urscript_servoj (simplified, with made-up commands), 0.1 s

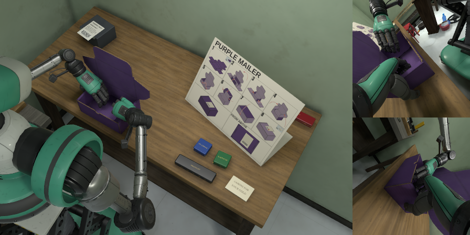R joints 2 26 -22 107 56 -51 -78, 434 -81 845, 50 9 -86, 6 99 14, 38, tips 16 22 124, 21 74 125, 4 77 125, -12 72 122, -28 74 109. L joints 34 20 -36 70 71 -81 -82, 457 87 817, 1 -2 -100, 21 98 -2, 62, tips 15 -9 125, 21 -85 125, 3 -86 125, -13 -86 122, -27 -88 109. Torso joints 346. Base. Camera -241 -602 2103, 50 22 -84, 41 -91 0
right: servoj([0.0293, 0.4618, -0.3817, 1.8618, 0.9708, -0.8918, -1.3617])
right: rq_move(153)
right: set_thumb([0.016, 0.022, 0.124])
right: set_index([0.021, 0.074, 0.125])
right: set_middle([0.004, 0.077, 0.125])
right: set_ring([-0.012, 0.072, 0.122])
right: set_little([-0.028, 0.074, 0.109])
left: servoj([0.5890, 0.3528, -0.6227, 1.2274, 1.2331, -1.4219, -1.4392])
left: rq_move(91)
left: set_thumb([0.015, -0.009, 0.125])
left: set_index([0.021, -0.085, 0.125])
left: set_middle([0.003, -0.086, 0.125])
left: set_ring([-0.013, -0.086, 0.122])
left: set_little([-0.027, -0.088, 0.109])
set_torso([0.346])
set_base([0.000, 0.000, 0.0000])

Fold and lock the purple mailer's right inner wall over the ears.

right: servoj([-0.0031, 0.4597, -0.3919, 1.8570, 0.9453, -0.7952, -1.4370])
right: rq_move(204)
right: set_thumb([0.015, 0.034, 0.122])
right: set_index([0.021, 0.068, 0.124])
right: set_middle([0.004, 0.074, 0.124])
left: servoj([0.5925, 0.3467, -0.6327, 1.2109, 1.2217, -1.4188, -1.4415])
left: rq_move(82)
left: set_index([0.022, -0.085, 0.125])
left: set_middle([0.004, -0.092, 0.127])
left: set_little([-0.027, -0.087, 0.109])
set_base([0.000, 0.000, 0.0003])
